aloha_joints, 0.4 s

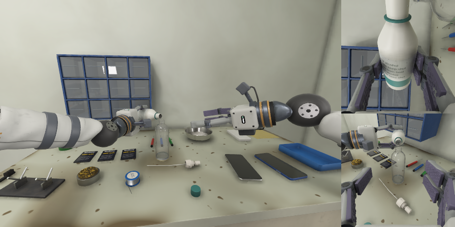R joints 113 63 111 104 106 38 -8, 540 -158 189, 65 72 -26, 74 -67 0, 89. L joints 141 14 47 76 -3 28 51, 712 29 171, 93 -38 -2, -4 -5 -100, 49. Torso joints 393. Camera 148 -11 306, 97 -12 -23, -12 -99 0
[2.460, 0.250, 0.816, 1.325, -0.054, 0.484, 0.883, 0.40, 1.967, 1.106, 1.944, 1.820, 1.842, 0.661, -0.132, 0.74, 0.393]

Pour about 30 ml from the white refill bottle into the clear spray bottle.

[2.466, 0.245, 0.808, 1.324, -0.058, 0.485, 0.872, 0.37, 1.967, 1.106, 1.944, 1.820, 1.842, 0.661, -0.132, 0.74, 0.393]
